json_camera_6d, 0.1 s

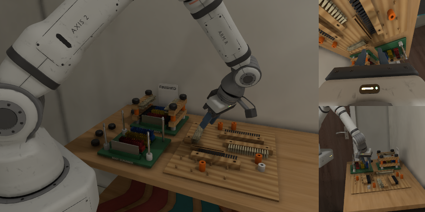R 161 55 783, -32 67 67, -74 27 -62, 35. Camera 491, -2 -93 -38
{"arm": {"position": [0.161, 0.055, 0.783], "rotation": [0.596, 0.693, -0.407, -0.739, 0.273, -0.616], "gripper": 0.035}}

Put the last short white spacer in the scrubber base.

{"arm": {"position": [0.215, 0.075, 0.761], "rotation": [0.549, 0.702, -0.453, -0.789, 0.257, -0.558], "gripper": 0.035}}
